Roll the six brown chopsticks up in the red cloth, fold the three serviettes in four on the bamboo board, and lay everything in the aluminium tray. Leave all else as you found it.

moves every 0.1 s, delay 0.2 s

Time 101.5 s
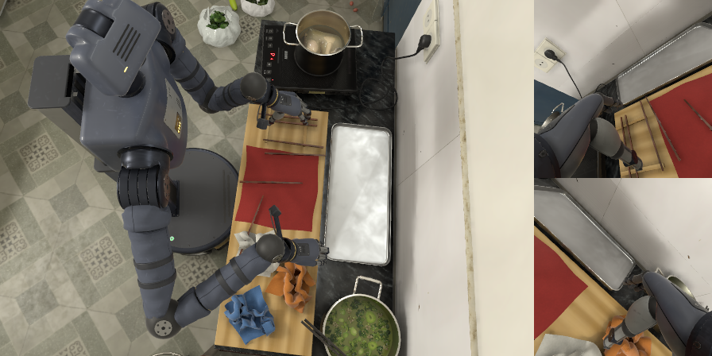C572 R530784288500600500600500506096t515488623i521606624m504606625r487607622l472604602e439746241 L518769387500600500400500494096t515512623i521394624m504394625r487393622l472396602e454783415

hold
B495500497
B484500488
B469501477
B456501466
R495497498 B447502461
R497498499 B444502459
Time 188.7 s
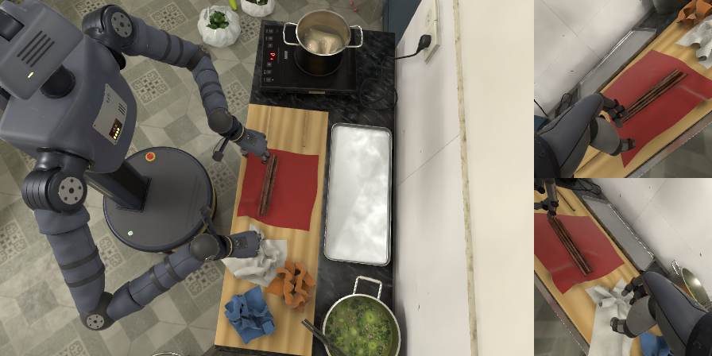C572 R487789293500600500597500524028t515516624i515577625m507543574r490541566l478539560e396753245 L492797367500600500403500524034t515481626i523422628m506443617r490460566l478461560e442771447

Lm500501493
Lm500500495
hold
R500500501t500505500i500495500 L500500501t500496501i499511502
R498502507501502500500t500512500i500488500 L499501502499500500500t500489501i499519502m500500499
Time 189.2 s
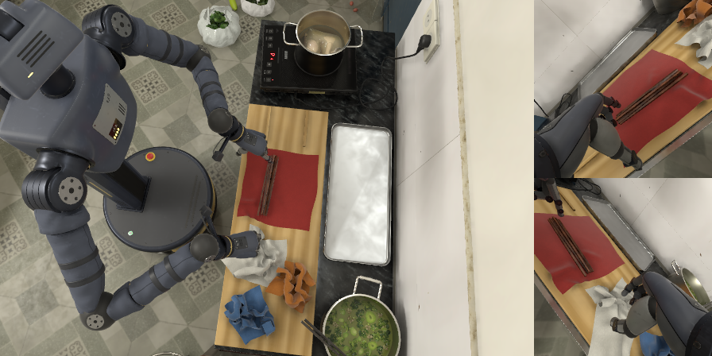C572 R487789293500600500597500524028t515516624i515577625m507543574r490541566l478539560e396753245 L492797367500600500403500524071t515512623i515395624m506457577r490460566l478461560e442771447

R497505514503504500500t500512500 L498503503497499501500t500486501i500517501
R496508522504505500500t500503500i501497500 L497504505496498501500t500488500i500512500
R495509527505507501500t500506499i501493499m500500498r500500497l501501498 L496505506495498501500t500489500i500511500
R494510530505508501500t500499500i500499500m499501500r499500500l501500500 L495506506495498501500t500488500i500512500e491500513
R494510530505508500500t500503499i500495499m500501500r500500499l501500499 L495506506495498501500t500488500i500512500
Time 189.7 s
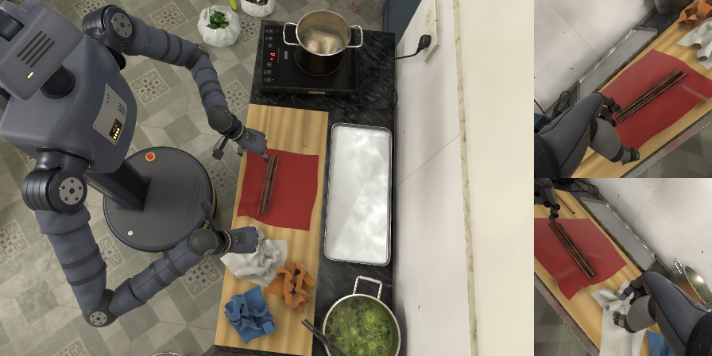C572 R485791299500600504598499519012t515527624i515566625m507543574r490541566l478539560e396756247 L491798368499600497403500523048t515498624i515414625m506456575r490460566l478461560e440772449

R494510530506508500500t500501500i500501500m500500502r500500502l500500501 L495505506494498501500t500489500i500512500
R494511530506508501500t500502500i500497500m500500501r500500501 L495506507494497501500t500490500i500511500
R494510530505507501500t501505499i501495499m500500497r500500498l500501498 L496506507495497501500t500491500i500506500
R494510528505507500500t500498500i500501500m499500500r500500501l500500501 L496505506495498501500t500490500i500504500
R496508523504506500500t499499501m500500501r500500501l500500501 L497505505496499501500t500499499i500505499l501500499
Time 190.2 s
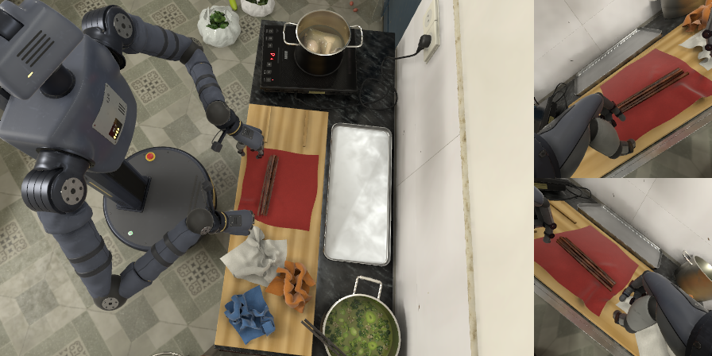C572 R482797315500599515600499504009t515529624i516563625m507543574r490540566l479539559e396767258 L488801371497599486402500519022t515481625i515432626m506457574r490460566l478461560e435772455

R497506516503504500500i499504501 L497503503497499501500t500495499i501509498m500500497r500499498l501500498
R498503508501502500500t500500501 Lt500499500i500501500m500499500r500499500l501500500
Lt500495499i500502499m500500499r500500499l500500499
L500500500t500498501i499495501m500500502r500500501l500500501
Lt500498500i500501500m500500501
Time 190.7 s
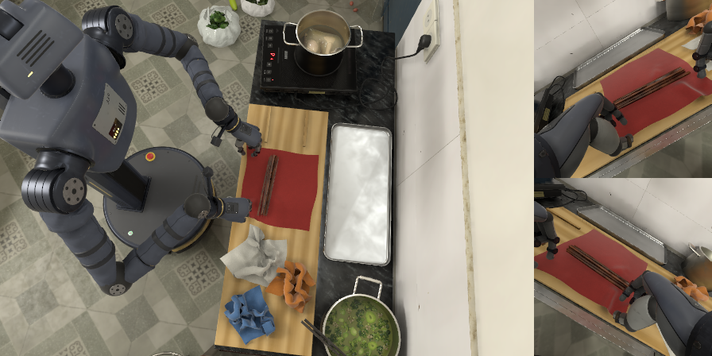C572 R480800326501598521600500495010t515529625i515564625m506544574r490540566l478539560e396774266 L487803373496598480401500516009t515473624i516440624m506456573r490459565l479461559e431773459

L500501500i499497501m500500501r500500501
R500503500 L500502500
R500506500 L500504500
R500510500 L500507500i500499500
R500512500 L500509500
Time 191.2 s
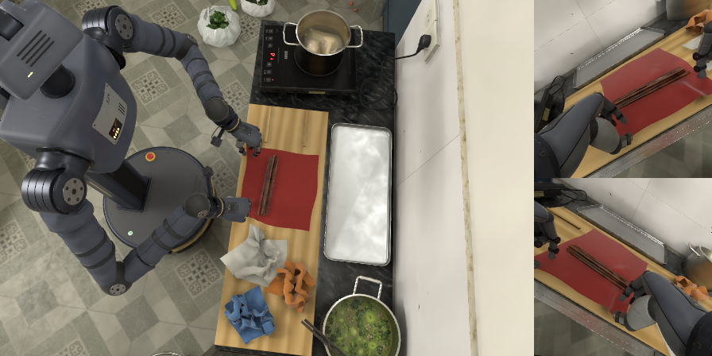C572 R480801326501598520600500495009t515529625i515564625m506543574r490540566l478539560e395774266 L487803373496598480401499516009t515470624i515437625m506456574r490460566l479461560e430773459

R500513500 L500510500
R500513500 L500509500
R500510500 L500507500
R500507500 L500505500
R500504500 L500503500
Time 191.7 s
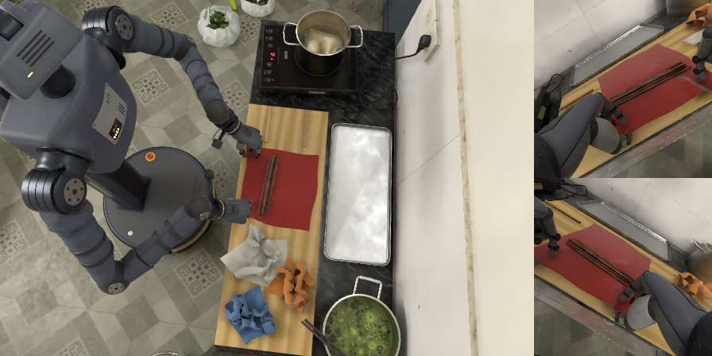C572 R480807326501598520600500495009t515529625i515564625m506543574r490540566l478539560e393775267 L487808373496598480401500516009t515470624i515436625m506456574r490460566l479461560e429774459

hold
Lt500501501
Li500499500
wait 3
Rt500500499
Lt500502500
R500503500t500505500i500496500 Lt500496500i500504500
R499502500t500504500i500495500 Lt500495500
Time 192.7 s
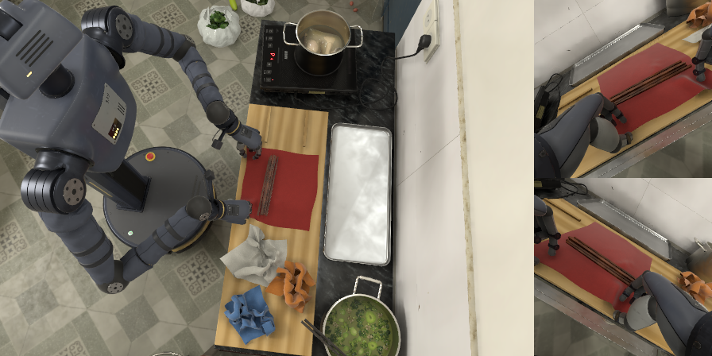C572 R480808326501598520600500495010t515529624i515564625m506543574r490540566l478539560e393775267 L487809373496598480401500516009t515470624i515436625m506456574r490460566l479461560e429774459

R499501500 Li500505500
Rt500505500i501495500 Lt500494500i500505500
Ri501495500 Lt500493499i500505500
Ri501495500 Lt500493499i500505500
Rt500505500i501494500 Lt500492499i501505500
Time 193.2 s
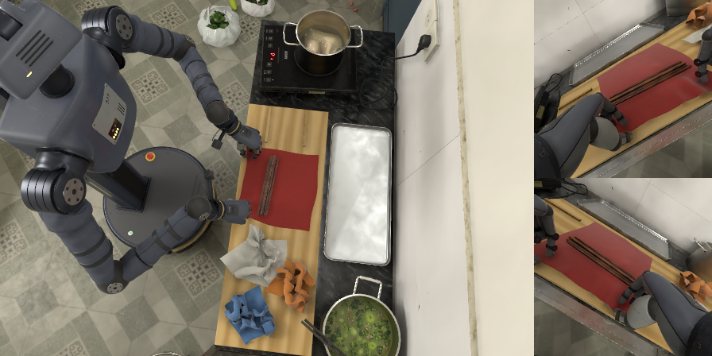C572 R480808326502598520600499495002t515534624i516558626m506543574r490540566l478539560e393775267 L487808373496598480401499516004t515468625i516442626m506456574r490460566l479461560e429774459

Ri500495500 Li501505500
Rt500506500i501494499 Lt500494500i501506499
Rt500506499i501494498 Lt500494500i501506499
Rt500507500 Lt500493499
Rt499508499 Lt500492499
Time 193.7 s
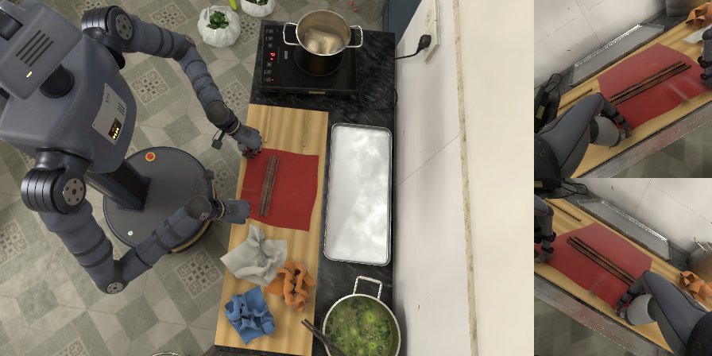C572 R480808326501598520600500495000t516538625i517551626m506543574r490540566l478539560e393775267 L487808373496598480401500516000t515461625i517449626m506456574r490460566l479461560e429774459

Ri500497499 Lt500492498i500504499
Ri500498499 Lt501487496i501509497m500500498r500500498l500500498
Rt501510496i501493497m500500498r500500498l501500498 Lt501484495i502512496m500500497r500500497
Rt501514495i502489496m500500497r500500497 Lt501485495m500500497r500500497l501500497
Rm500500497l501500497 Lm500500497r500500497
